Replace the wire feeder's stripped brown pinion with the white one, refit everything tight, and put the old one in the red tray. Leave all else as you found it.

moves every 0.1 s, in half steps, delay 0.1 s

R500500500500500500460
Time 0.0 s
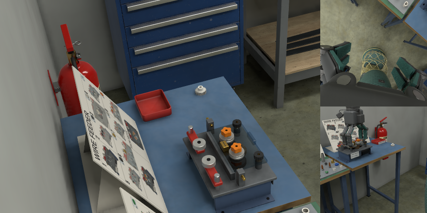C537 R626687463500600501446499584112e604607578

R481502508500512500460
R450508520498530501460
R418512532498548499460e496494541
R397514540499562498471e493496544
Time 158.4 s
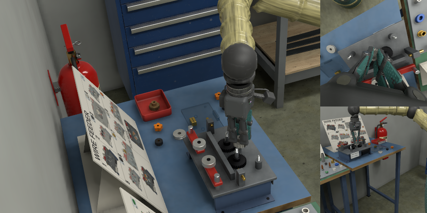C537 R529716495500600500458500409012e546669614

hold
R500500500
R500502500
R500504500
R502508499
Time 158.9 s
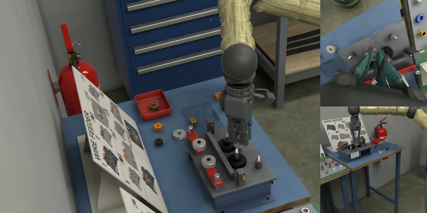C537 R530716495500600500458500409012e546669614

R502510499
R500510500
R500510500
R500510500e496512499
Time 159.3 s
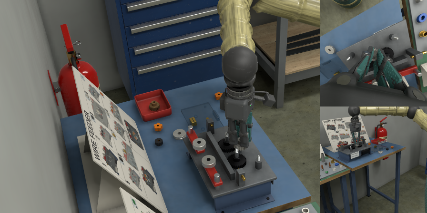C537 R530718495500600500458500409012e546670614

R500508500
R500510500
R502508499
R502508499
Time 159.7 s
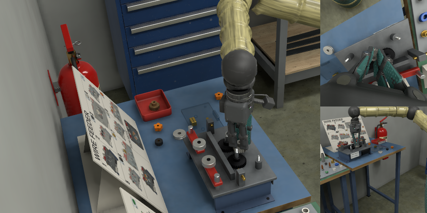C537 R529720495500600500458500409012e546672615

R500510500
R500510500
R502510499
R502510499
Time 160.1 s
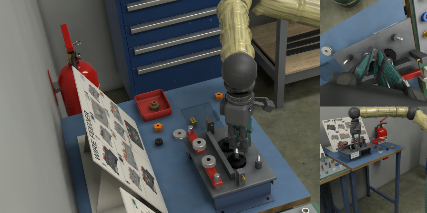C537 R529722495500600500458500409012e545672615

R502508499
R500506500
hold
hold
R500500500
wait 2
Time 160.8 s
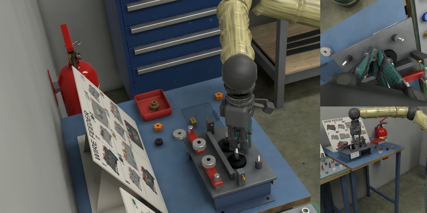C537 R529723495500600500458500409012e545672615

hold
R502500499500500500512
hold
hold
hold
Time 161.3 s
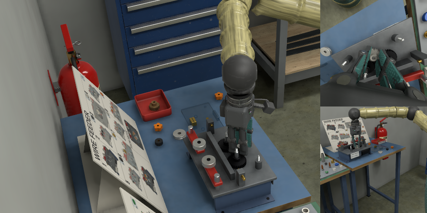C537 R530723495500600500458500409024e545672615

R500490500
R499470498
R501452498
R502442499e506480494
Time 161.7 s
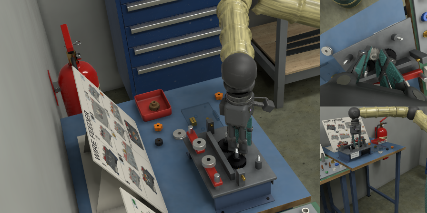C537 R529721495500600500458500409024e546671615

R499446511500504500503
R493456538500514500500
R486466569500526500500
R481480602502536499500e512502588
